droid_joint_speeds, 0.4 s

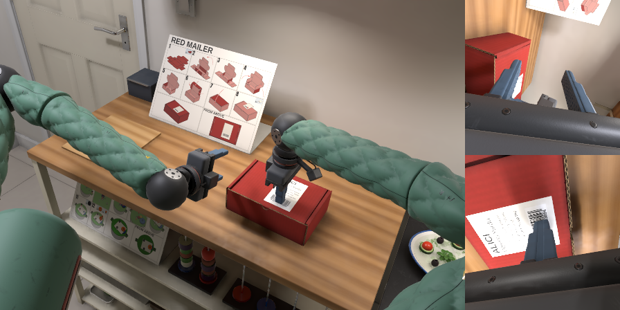R joints 122 31 -115 104 114 -76 -24, 739 -63 87, 0 0 -100, -100 2 0, 0. L joints 114 43 -104 139 31 -87 11, 681 87 168, 95 -3 -31, 31 0 95, 60. Torso joints 463. Base. Camera -3 -335 817, 69 39 -61, 52 -85 4

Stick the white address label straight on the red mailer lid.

[0.04, 0.02, 0.05, -0.02, 0.04, -0.08, -0.03, 0.64, 0.00, 0.00, 0.00, 0.00, 0.00, 0.00, 0.00, 0.46, -0.001, 0.000, 0.000, 0.000]
